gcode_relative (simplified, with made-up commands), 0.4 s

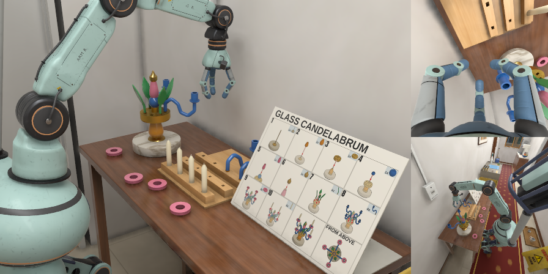R 517 -112 226, -4 1 -100, -47 88 3, 46, tips 0 -31 147, 26 15 146, -27 16 146. Base. Camera -538 -1146 669, 65 66 -38, 71 -70 -1

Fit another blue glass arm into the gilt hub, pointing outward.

G91 G1 X-3.7 Y-85.5 Z-37.6
